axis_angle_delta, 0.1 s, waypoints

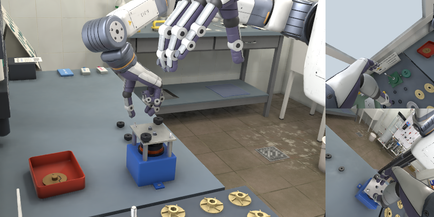R 538 -211 171, 1 0 -100, -99 -15 -1, 32, tips 15 23 124, 23 70 126, 6 70 125, -10 41 64, -22 40 58. L 573 116 390, 0 0 -100, -100 0 0, 96, tips 15 12 123, 21 -106 124, 4 -106 125, -13 -107 122, -28 -104 102. Base. Camera 819 528 505, -39 -84 -38, -92 39 6

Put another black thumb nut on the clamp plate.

right position: -1.3 -8.1 0.0; rotation: -0.02 0.01 1.00 47.2; gripper: 3.2; thumb: 0.0 0.0 0.0; index: 0.0 0.0 0.0; middle: 0.0 0.1 -0.1; ring: 0.0 0.0 0.1; little: 0.1 -0.1 0.2
left position: 0.0 0.0 0.1
base: 0.0 0.0 0.0
